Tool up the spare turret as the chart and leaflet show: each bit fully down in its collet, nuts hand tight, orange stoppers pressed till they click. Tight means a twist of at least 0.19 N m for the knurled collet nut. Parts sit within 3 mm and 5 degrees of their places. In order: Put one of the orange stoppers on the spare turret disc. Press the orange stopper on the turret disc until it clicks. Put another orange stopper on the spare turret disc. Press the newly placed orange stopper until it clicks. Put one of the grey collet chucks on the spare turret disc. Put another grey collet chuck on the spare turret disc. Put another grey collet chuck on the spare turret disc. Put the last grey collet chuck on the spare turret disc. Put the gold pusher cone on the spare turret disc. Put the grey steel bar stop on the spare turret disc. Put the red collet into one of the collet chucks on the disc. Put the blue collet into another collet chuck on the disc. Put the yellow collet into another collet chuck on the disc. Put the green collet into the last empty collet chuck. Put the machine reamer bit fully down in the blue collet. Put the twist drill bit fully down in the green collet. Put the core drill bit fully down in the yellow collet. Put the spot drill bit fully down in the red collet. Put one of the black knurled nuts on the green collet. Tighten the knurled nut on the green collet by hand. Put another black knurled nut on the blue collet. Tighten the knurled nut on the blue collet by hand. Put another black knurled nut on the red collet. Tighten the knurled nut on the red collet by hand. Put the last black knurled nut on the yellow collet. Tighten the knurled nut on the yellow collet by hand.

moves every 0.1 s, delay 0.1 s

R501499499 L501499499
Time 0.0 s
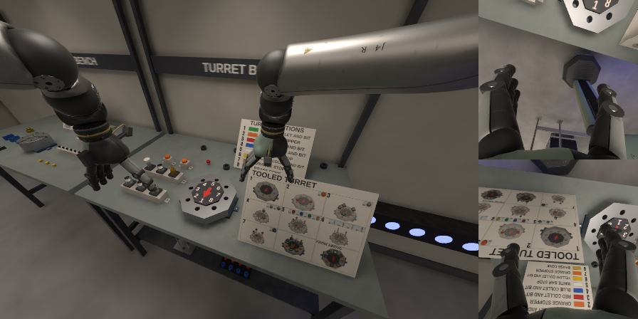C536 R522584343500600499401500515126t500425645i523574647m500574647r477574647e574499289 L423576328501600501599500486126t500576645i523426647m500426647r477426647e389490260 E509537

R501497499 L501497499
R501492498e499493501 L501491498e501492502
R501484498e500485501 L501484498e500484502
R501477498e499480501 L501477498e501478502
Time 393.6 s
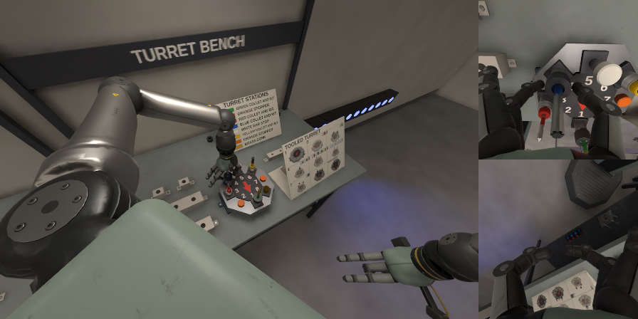C550 R599637264494600500400494502018t500481629i523602629m500517631r477602629e640536207 L487657359498600500581501559045t500532644i523403634m500469646r477403633e423553347 E532550

L500499500500468500500i500496497r500497497
hold
Lr500499499
hold
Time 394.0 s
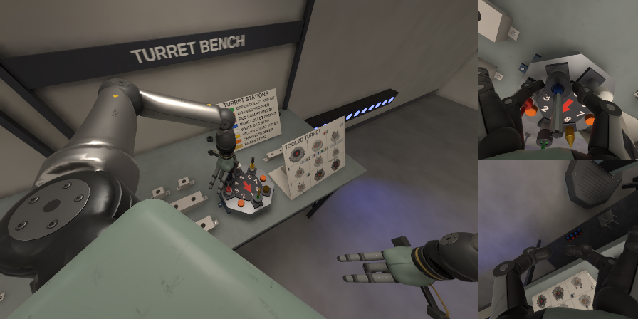C550 R599637264494600500400494502018t500481629i523602629m500517631r477602629e640536207 L487657360499600499552501585045t500532644i523398629m500469646r477399630e423554347 E532550

Lt500499500m500501500
Lt500496500m500505500
Lt500492501m500508500
L500499499501501500500t500496501m500503500
L500499499501502500500t500492498i500501501m500514496r500502502
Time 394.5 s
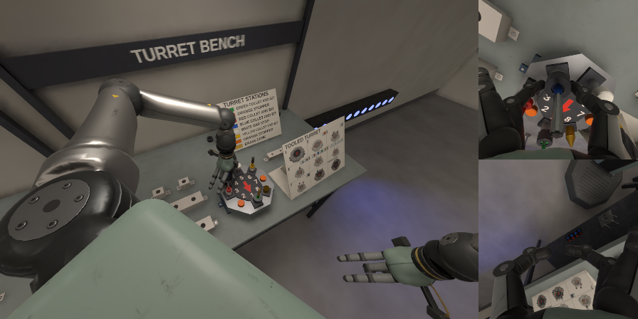C550 R599637264494600500400494502018t500481629i523602629m500517631r477602629e640536207 L487656360499600500553501585038t500528645i523398629m500472647r477398629e423554347 E532550

L499499499500504500500t500480492i500504503m500533486r500505504
L499499499500509500500t500469485i500507505m500547473r500506505
L499499499500523500500i500506505r500506505
L499499498500538500500t500467485i500506505m500548473r500506505e505495502
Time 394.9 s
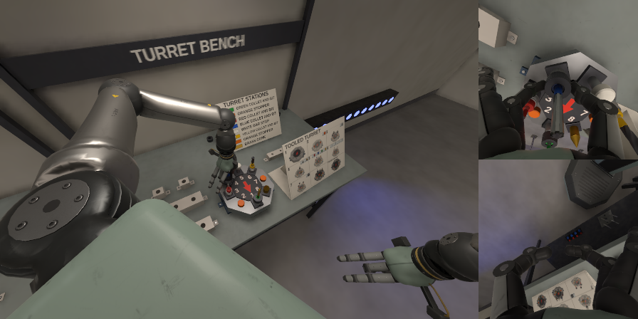C550 R599637264494600500400494502018t500481629i523602629m500517631r477602629e640536207 L487657359499600500562501578034t500526644i523403634m500475646r477402633e423554347 E532550

L499498498500545500500t500468485i500507505r500507505
L499498498500546500500i500507505r500507505
L499498498500547500500i500507504r500507504
L499498498500547500500i500507504r500507504e503494502
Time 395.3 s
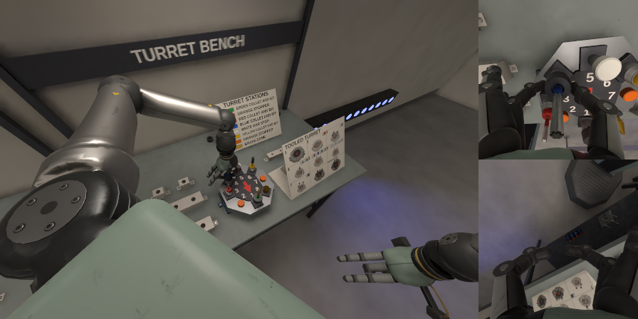C550 R599637264494600500400494502018t500481629i523602629m500518631r477602629e640536207 L487657359498600501599501514034t500526644i523411640m500475646r477411640e423552347 E532550

L499498498500546500500r500506504
L499498498499546500500i500505503r500506503
L499498498499547500500
L499498498500544500500e503493501
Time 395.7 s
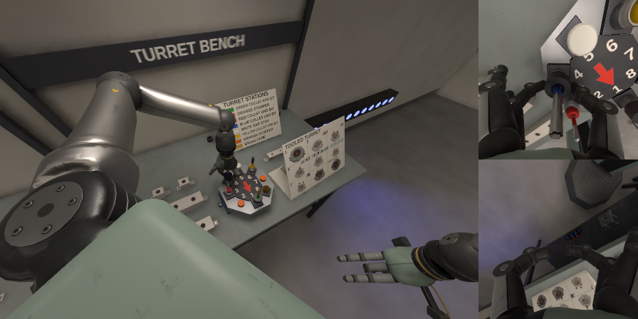C550 R599637263494600500400494502018t500481629i523602629m500518631r477602629e640536207 L487657359499600501589502455034t500526644i523417643m500475646r477418644e424550348 E532550

L499498498500535500500i500502501r500503501
L499498498500524500500
L499498498500518500500
L499498498500516500500
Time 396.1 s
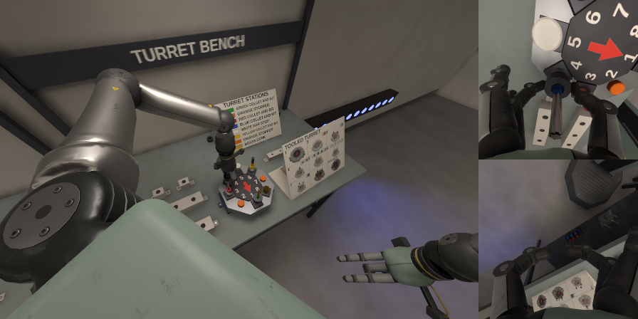C550 R599637263494600500400494502018t500481629i523602629m500517631r477602629e640536207 L487657359499600502556502417034t500526644i523419644m500475646r477422645e424548348 E532550

L499498498500510500500
hold
hold
Lt500475490m500539482
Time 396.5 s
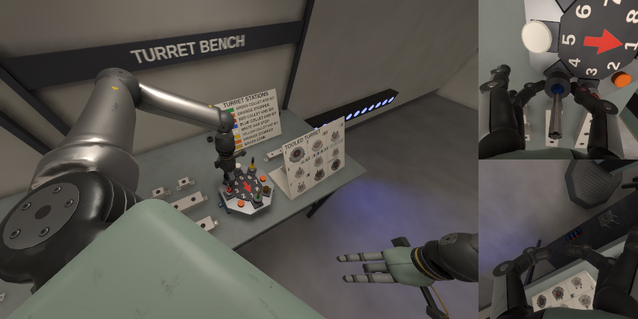C550 R599637263494600500400494502018t500481629i523602629m500517631r477602629e640536207 L487657359499600502548502412034t500526644i523419644m500474646r477422645e424548348 E532550

Lt500491497m500514496
L499498499500498500500t500501500m500500501
L499499499500497500500m500500499
L499499498499496499500t500501500m500500499
L499499499500491499500
L500499499500473500500t500503500m500499500
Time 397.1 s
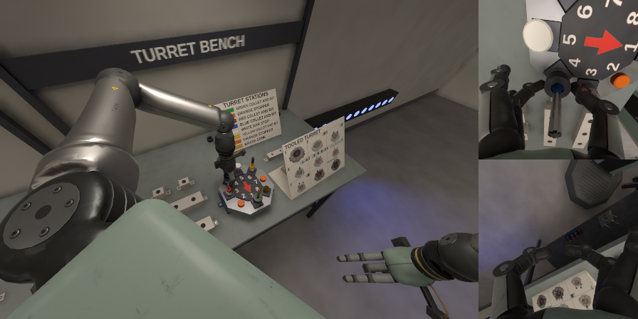C550 R599637264494600500400494502018t500481629i523602629m500518631r477602629e640536207 L486657359500600502551502414039t500528644i523419644m500472646r477422645e424548348 E532550

L500499499500455500500t500503500m500498500
L500499499500447500500
L500499500501446500500i500497499r500497499e502504501
L500499499501446500500t500501500i500488493r500487493
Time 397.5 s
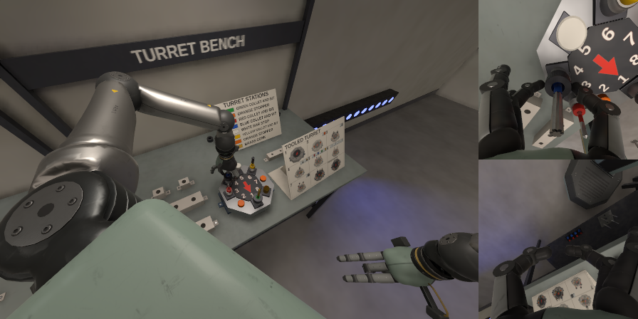C550 R599637264494600500400494502018t500481629i523602629m500517631r477602629e640536207 L487657359499600501593501464043t500531644i523419644m500470646r477422645e424550348 E532550

L500499499500446500500t500501500i500488492r500486492
L500500499500447500500t500502501i500491494r500487491
L500500500500445500500i500490492r500488491e500505500
L500499500501446500500i500490492r500491493
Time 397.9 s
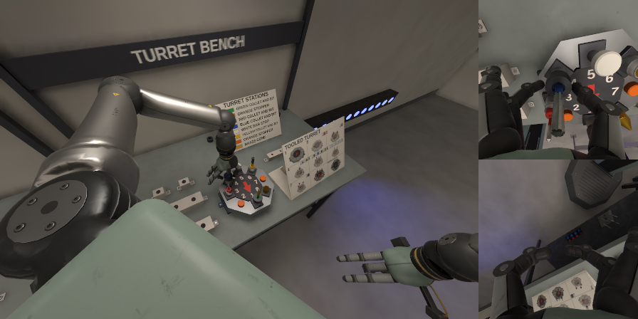C550 R599638264494600500400494502018t500481629i523602629m500518631r477602629e640537207 L487657359499600500594501533044t500531644i523408638m500470646r477408637e423553348 E532550

L500498499501450500500r500493495
L500499498500468500500
L500500499500488500500
Li500499499
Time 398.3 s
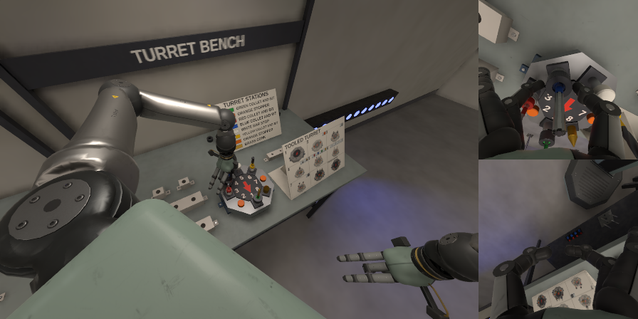C550 R599637264494600500400494502018t500481629i523602629m500517631r477602629e640536207 L487657359499600499551501586045t500533645i523398630m500470646r477398630e423554347 E532550

hold
L499499499t500498500m500501501r500500499
L499499499500501500500t500494500m500504501
Lt500491500m500508500r500499499
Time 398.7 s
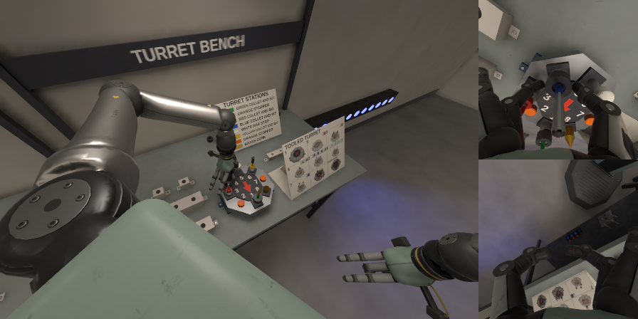C550 R599637264494600500400494502018t500481629i523602629m500517631r477602629e640536207 L487657359499600500551501586044t500532645i523398629m500470647r477399630e423554347 E532550

L499499499500501500500t500495500m500505500
L499499499500502500500t500499500m500501500
L499499499500504500500t500487496i500502502m500520494r500503503
L499499499500507500500t500474489i500506505m500538482r500506505e502496501
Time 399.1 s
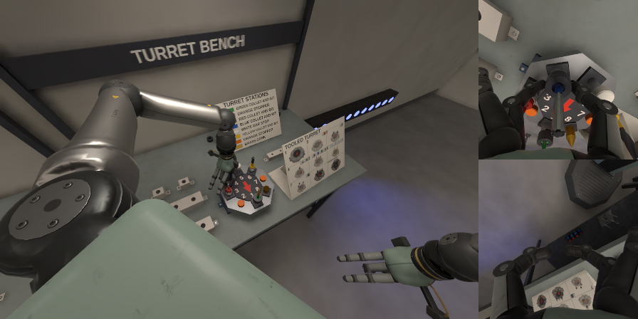C550 R599637264494600500400494502018t500481629i523602629m500518631r477602629e640536207 L487657359499600499553501585038t500529646i523398629m500473647r477397629e422554347 E532550

L499499499500514500500t500465483i500506505m500548471r500506505
L500499499500521500500i500506505r500506505
L500499499500524500500t500465484i500506505m500548472r500506505
L499498499500525500500t500466484i500507505m500548471r500507505
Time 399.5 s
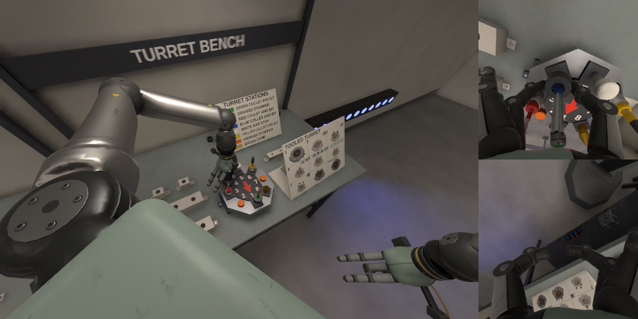C550 R599637264494600500400494502018t500481629i523602629m500517631r477602629e640536207 L487657359498600500572501569034t500527644i523404635m500475646r477404635e423553347 E532550

L499498499500525499500i500507505r500507505
L499498499500525499500i500506504r500506504
L499498499500524500500i500506503r500506504
L500498499500524500500e505496502
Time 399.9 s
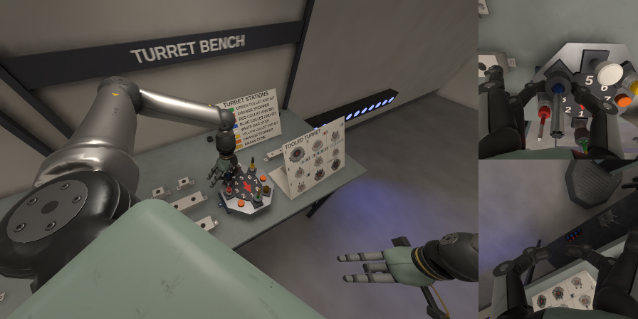C550 R599637264494600500400494502018t500481629i523602629m500518631r477602629e640536207 L487657359499600500594501534033t500526644i523413641m500475646r477413641e423552347 E532550

L500498499500524500500i500504502r500502501
L500498500501524500500i500505503
L500498500501525499500
L500498500500524499500r500502501
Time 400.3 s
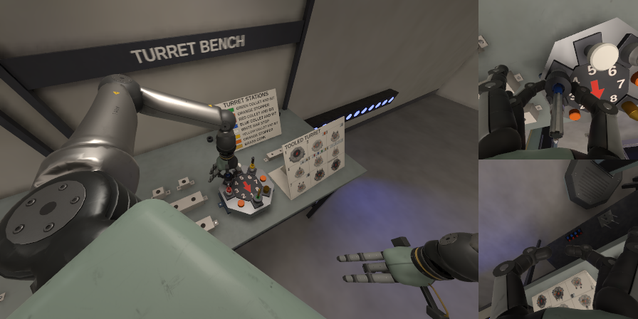C550 R599637264494600500400494502018t500481629i523602629m500517631r477602629e640536207 L487657359499600501600501498034t500526644i523419644m500475646r477415642e424551348 E532550

L500498500500518500500
L500499499500493500500
hold
L499499499
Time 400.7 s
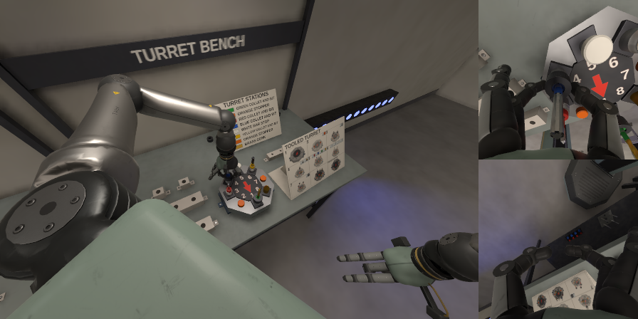C550 R599637264494600500400494502018t500481629i523602629m500517631r477602629e640536207 L487657359499600501600501496033t500526644i523420645m500475646r477417643e424552348 E532550

hold
hold
L499499499500504500500
L499499499500508500500
L499499499500509500500
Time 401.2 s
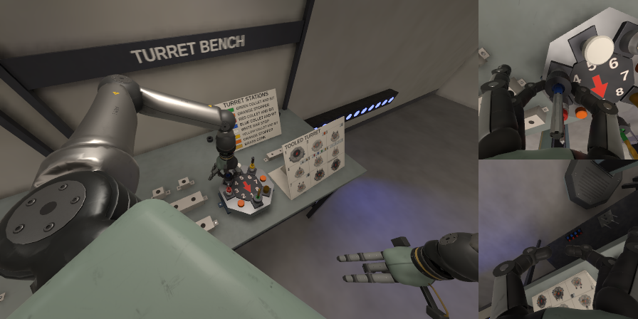C550 R599637264494600500400494502018t500481629i523602629m500517631r477602629e640536207 L487657359498600501600502491033t500526644i523420645m500475646r477417643e424552348 E532550

L500499499500508499500
L500499499500505499500
hold
L500499499500501500500
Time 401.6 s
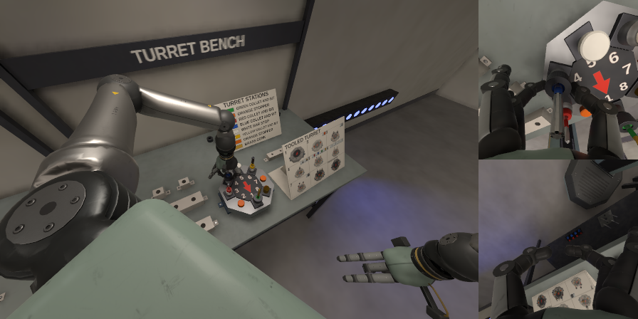C550 R599637264494600500400494502018t500481629i523602629m500517631r477602629e640536207 L487657359499600501598501483033t500526644i523420645m500475646r477417643e423551348 E532550

hold
L500499499500501500500
L499499499500503500500
L499499499500506500500
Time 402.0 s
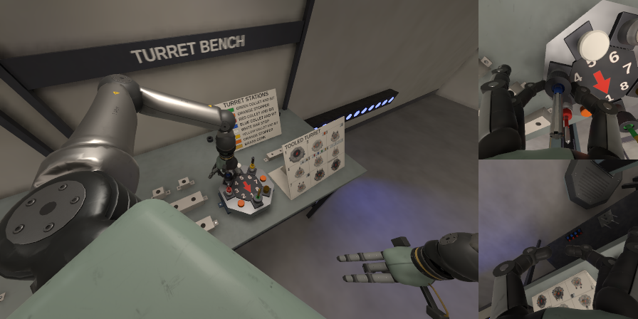C550 R599637264494600500400494502018t500481629i523602629m500518631r477602629e640536207 L487657359498600501598502481033t500526644i523420645m500475646r477417643e424551348 E532550

L500499499500507499500
L500499499500506499500
L500499499500504500500
hold
